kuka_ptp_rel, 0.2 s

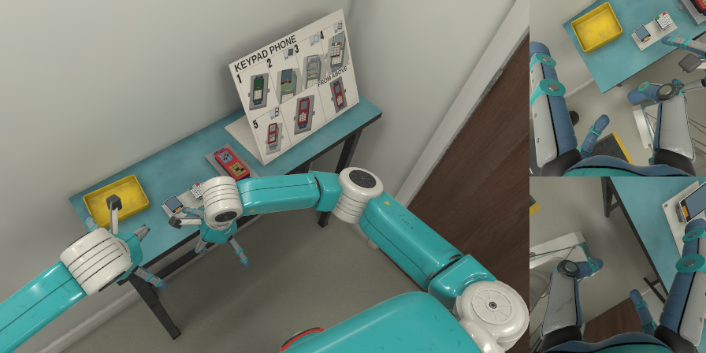R joints 84 12 -57 84 -112 99 -35, 453 58 57, 15 8 -98, 45 -89 -1, 57, tips 0 -35 123, 96 0 108, 0 35 123, -96 0 108. L joints 72 67 -36 130 -101 101 10, 437 236 178, 47 -6 -88, 38 -89 26, 39, tips 0 26 111, 97 0 108, 0 -26 111, -97 0 108. Torso joints 341. Base. Camera 70 138 855, 51 -27 -82, -41 -91 4

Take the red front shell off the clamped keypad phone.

R: PTP_REL {A1 -0.04, A2 0.11, A3 0.01, A4 0.14, A5 0.02, A6 0.02, A7 0.02}
R: GRIP(57.2)
L: PTP_REL {A1 0.08, A2 -0.10, A3 -0.06, A4 0.01, A5 -0.03, A6 0.06, A7 0.11}
L: GRIP(38.8)
SET_base({forward 53.3, left 1.2, turn_left -4.84})
